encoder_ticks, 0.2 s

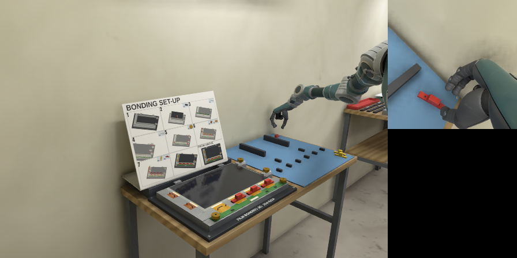R joints -33 58 56 37 86 -51 -47, 147 -826 70, 1 -1 -100, 79 -62 1, 26, tips 15 26 125, 24 67 125, 7 68 125, -10 40 66, -21 39 59. Torso joints 784. Base. Camera 693 796 565, -5 -95 -30, -100 5 1
1675,2709,2688,2471,3030,1472,1513,26,15,26,125,24,67,125,7,68,125,-10,40,66,-21,39,59,784,0,0,2048

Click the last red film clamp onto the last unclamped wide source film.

1678,2710,2687,2467,3030,1472,1512,26,15,26,125,24,67,125,7,67,125,-10,40,66,-22,40,59,784,0,0,2048
